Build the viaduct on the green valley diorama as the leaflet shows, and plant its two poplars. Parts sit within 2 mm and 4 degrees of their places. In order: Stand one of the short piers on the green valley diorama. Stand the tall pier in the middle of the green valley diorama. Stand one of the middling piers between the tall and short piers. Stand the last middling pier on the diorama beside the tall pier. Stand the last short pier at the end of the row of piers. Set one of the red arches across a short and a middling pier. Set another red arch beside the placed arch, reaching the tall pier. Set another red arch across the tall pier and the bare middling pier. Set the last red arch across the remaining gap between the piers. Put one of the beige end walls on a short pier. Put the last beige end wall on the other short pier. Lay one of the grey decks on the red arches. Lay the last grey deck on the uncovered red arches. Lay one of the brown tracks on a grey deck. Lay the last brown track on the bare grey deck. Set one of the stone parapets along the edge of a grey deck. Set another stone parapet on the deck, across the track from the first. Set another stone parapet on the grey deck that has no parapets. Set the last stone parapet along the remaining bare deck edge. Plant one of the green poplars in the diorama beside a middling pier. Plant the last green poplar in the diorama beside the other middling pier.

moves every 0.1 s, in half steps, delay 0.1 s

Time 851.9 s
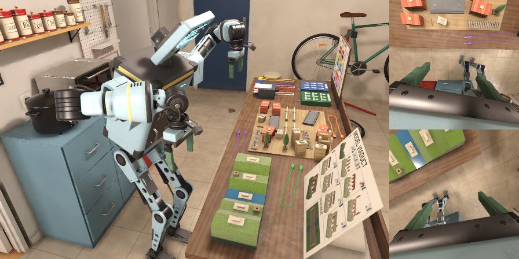C529 R484641449499600501451500413110e407584444 L551622616499600500450500413110e529582688

hold
R500508500 L500508500e494496498
R502524500500500502500e504498508 L502524500500500502500e486496496
R500538500e506502514 L502534498e482506494
R500534500500500500500e500512512 L500532500500500500500e482514496
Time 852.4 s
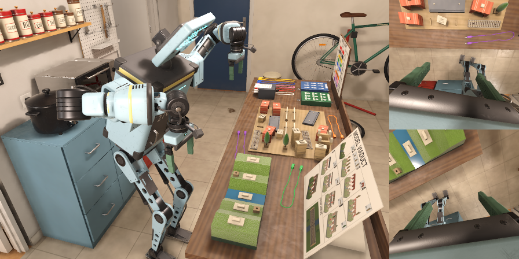C529 R484646449498600501451500413110e408584445 L552627615498600500450499413110e527582687

R500518502e496512510 L498520502500500498500e480508498
R500502500500500498500e496498508 Le482496500
R498498500e498494506 L498498500
L500498500
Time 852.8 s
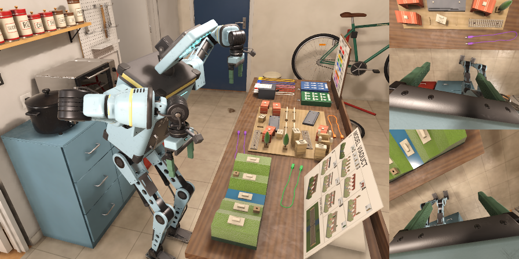C529 R484648449499600501450500413110e408585447 L551629616499600500450499413110e523583687

hold
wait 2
L502502502
L506502508498498498500
L510504514498496498500e496512512
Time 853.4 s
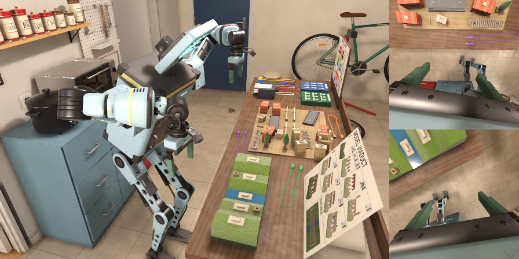C529 R484648449499600501450500413110e408585447 L552630616500600499451499413110e523584688

L514506520496494500500e492514514
L518508524496492500500e494522518
L522512528494492498500e494532522
L526518532494492498500e494538524
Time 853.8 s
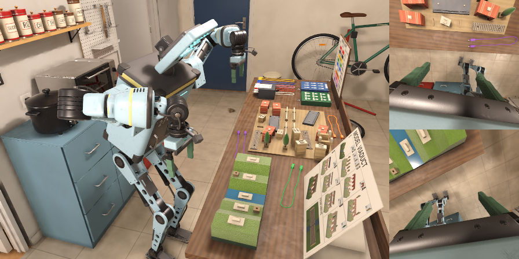C529 R484648449499600501450500413110e408585447 L556631621500600496455497411110e522589692

L528522534494492500500e496542524
L528526534494492500500e500548524
L528530532494492500500e502554522
L528538528494494502500e506558518
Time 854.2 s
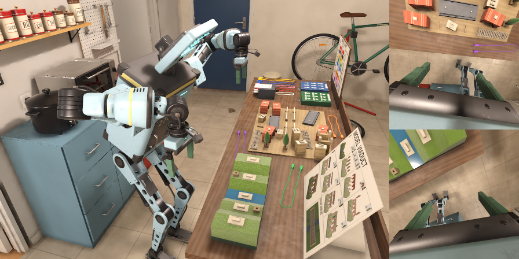C529 R484648449499600501450500413110e408585447 L562637628501600491461492408110e522600697

L528542524496496502500e512560514
L528544518496498502500e516558508
L528548508e522560502
L528552500498502502500e528562496
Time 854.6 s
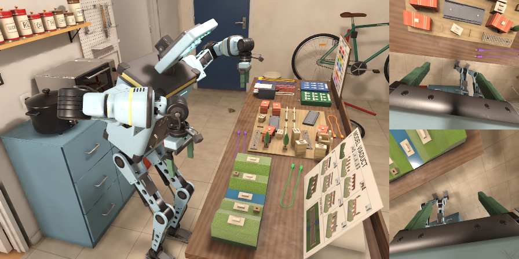C529 R484648450499600501450500413110e408585447 L568647632499599487463488408110e525613699

L526548494500504502500e532554490
L526546486502506502500e536548484
L524544480504508502500e538544480
L522540476506510500500e540542476
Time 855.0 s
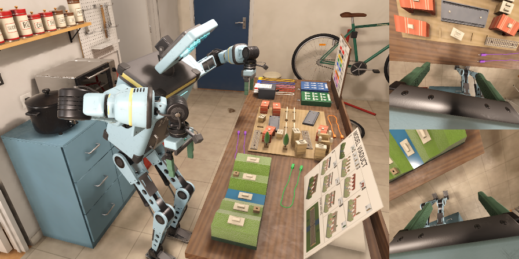C529 R484648449499600501450500413110e408585447 L573657629496599488459488410110e533624696

L522534474506512498500e538534476
L520532474506512498500e536522476
L518524474508510498500e534514474
R500498500 L516518474508510496500e532512472
